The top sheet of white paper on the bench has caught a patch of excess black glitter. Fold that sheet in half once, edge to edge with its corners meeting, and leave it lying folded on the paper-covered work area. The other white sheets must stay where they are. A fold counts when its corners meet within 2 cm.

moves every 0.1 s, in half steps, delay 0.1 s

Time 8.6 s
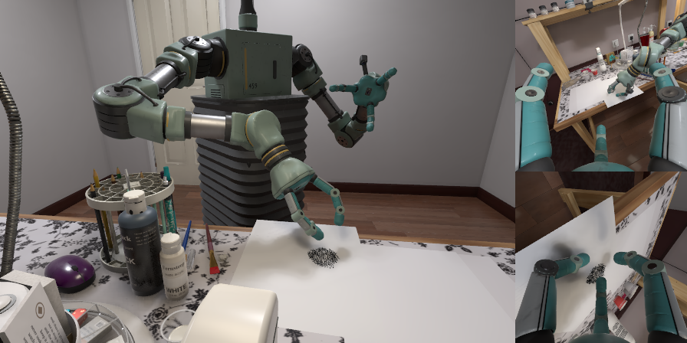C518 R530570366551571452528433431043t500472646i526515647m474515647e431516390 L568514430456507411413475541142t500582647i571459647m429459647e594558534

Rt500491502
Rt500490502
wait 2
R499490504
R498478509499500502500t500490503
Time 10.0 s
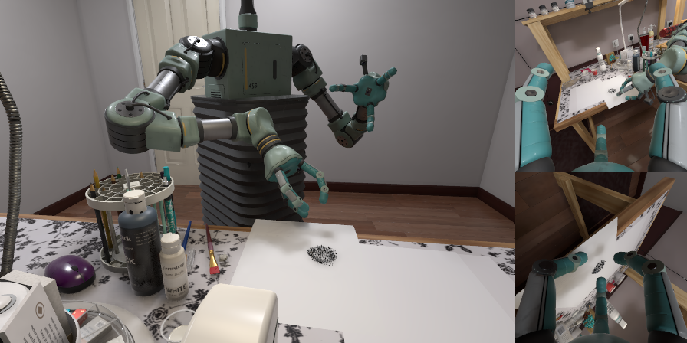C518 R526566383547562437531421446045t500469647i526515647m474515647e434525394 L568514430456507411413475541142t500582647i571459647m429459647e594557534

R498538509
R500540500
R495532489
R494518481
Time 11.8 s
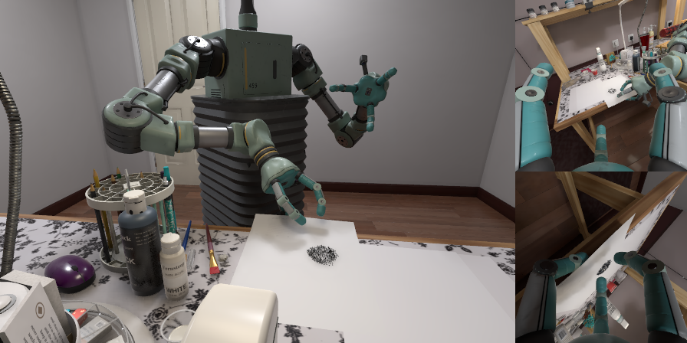C518 R524572378547560436531420448041t500475647i530518647m477514647e431524394 L568514430456507411413475541142t500582647i571459647m429459647e594557534

Rt500513499i513508499m507496501
Rt500513497i511506498m509495499
Rm510494498
Rt500504499i504502500m509495498
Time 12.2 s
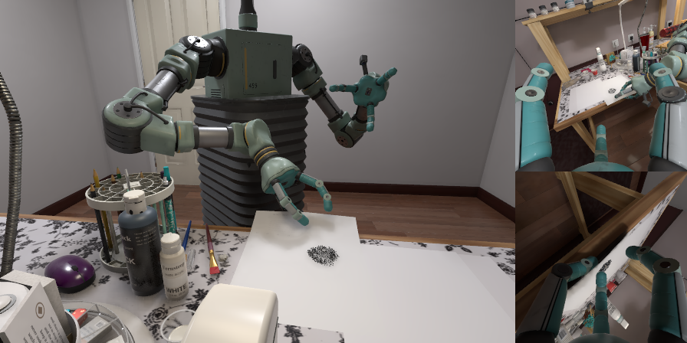C518 R524572378547560436531420448038t500488648i544526647m484509649e431524394 L568514430456507411413475541142t500582647i571459647m429459647e594557534

Ri502501500
Rm503498499
hold
hold
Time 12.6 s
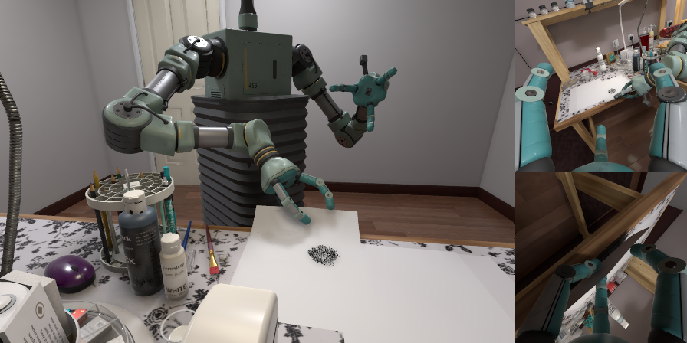C518 R524572378547560436531420448033t500491647i548528647m492505647e431524394 L568514430456507411413475541142t500582647i571459647m429459647e594557534

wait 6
R500494507503500500500
R502492514506500499500
R503490520510500497500
R504488525512500497500
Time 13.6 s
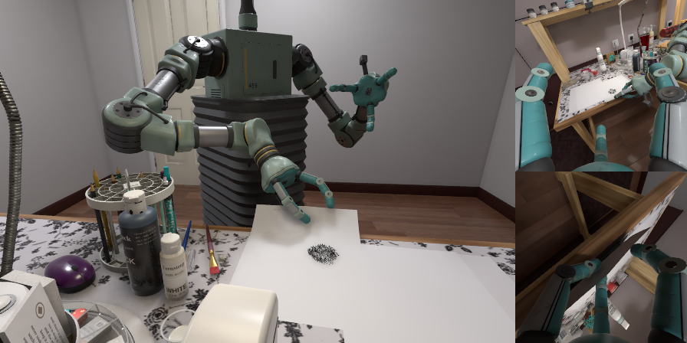C518 R524571379547561437531421447033t500491647i549528647m492505647e431524394 L568514430456507411413475541142t500582647i571459647m429459647e594557534

R503488522511500498500
R503490517508500499500
R502494511506500499500
hold
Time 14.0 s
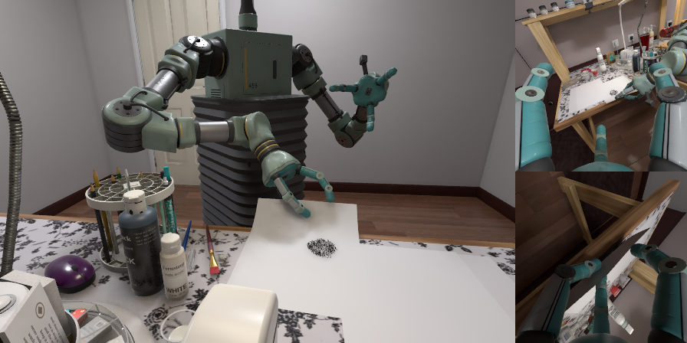C518 R525570383548565441530425441033t500491647i549528647m492505647e432523393 L568514430456507411413475541142t500582647i571459647m429459647e594557534

hold
hold
hold
hold
R498496499506500499500 Lt500498500i498501500m502501500
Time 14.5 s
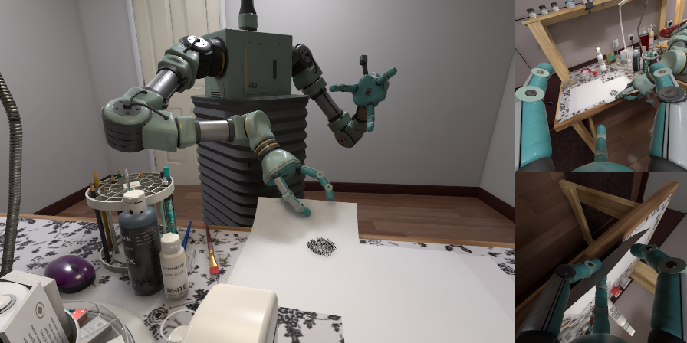C518 R525570384549566442530425440033t500491647i549528647m492505647e432523393 L568514430456507411413475541142t500582647i571459647m429459647e594557534

R498492496511500498500 Lt500490500i491505500m509505500
R498488493518502496500 Lt500488500i490506500m510506500
R498486493524502495500 Lt500489500i490506500m510506500
R498482493529502494500 Lt500493500i491505500m509505500
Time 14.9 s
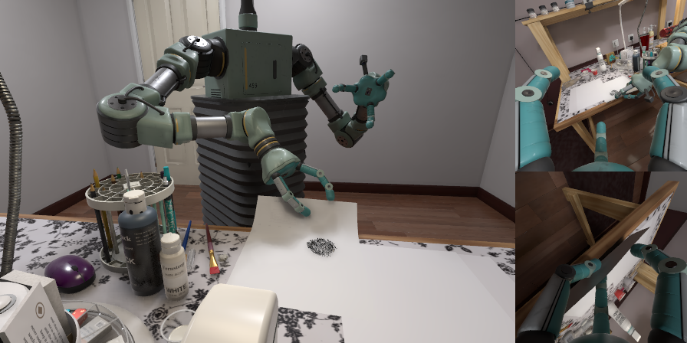C518 R525569383549569447528430434033t500491647i549528647m492505647e430521393 L568514430456507411413475541127t500572647i562464647m438464647e594557534

R497482490530500492500 Lt500494500i490506500m510506500
R496482492530500492500 Lt500495500i496502500m504502500
R497482490530500492500 Lt500494500i496502500m504502500
R499482492532502494500 Lt500497500i499500500m501500500
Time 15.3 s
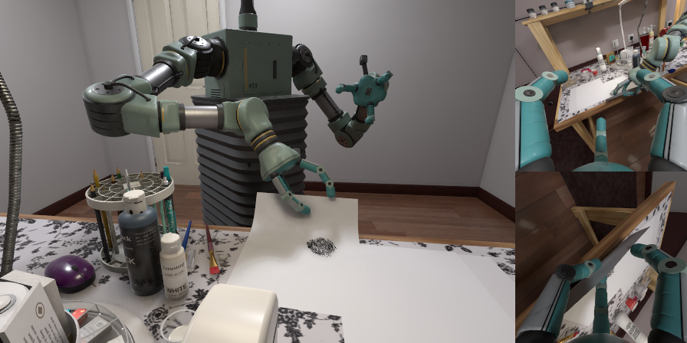C518 R525566381553577464524445420033t500491647i549528647m492505647e425513391 L568514430456507411413475541107t500563647i553469647m447469647e594557534

R497484490531502495500 Lt500497501i489507500m511507500
R497482490529500494500 Lt500501500i498501500m502501500
R495482489529500494500 Lt500499500i498501500m502501500
R497480488530500492500 Lt500497499i503498500m497498500
